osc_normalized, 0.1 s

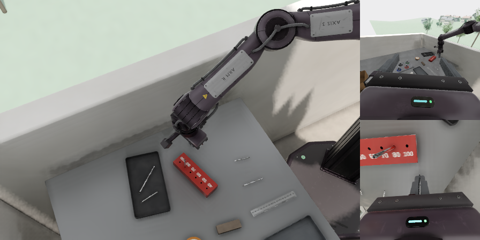R 375 -621 856, -13 7 -99, -31 -95 -2, 3. L 476 104 1210, 30 -95 -7, -95 -30 -2, 110. Camera 830 -417 1867, -44 -24 -87, -46 89 -1

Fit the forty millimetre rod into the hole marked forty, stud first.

[0.046, 0.044, 0.026, -0.024, -0.153, 0.019, 1.00, 0.000, 0.000, 0.000, 0.000, 0.000, 0.000, -1.00]
